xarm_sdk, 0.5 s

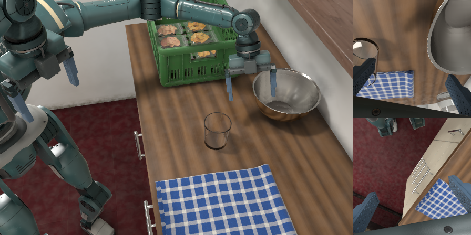R 285 47 1251, 0 0 -100, 0 100 0, 110. L 550 489 1035, 36 -26 -90, 84 50 20, 110. Camera 748 -182 1701, -38 54 -75, 83 56 -1
right.set_servo_cartesian([284.6, 46.7, 1250.5, -180.0, 0.0, -180.0])
right.set_gripper_position(850)
left.set_servo_cartesian([550.5, 489.4, 1035.1, 167.7, 23.3, 115.9])
left.set_gripper_position(850)

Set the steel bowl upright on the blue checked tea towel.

right.set_servo_cartesian([284.7, 46.6, 1250.5, -180.0, 0.0, -180.0])
left.set_servo_cartesian([545.1, 505.5, 1034.5, 168.8, 15.3, 121.4])
left.set_gripper_position(473)
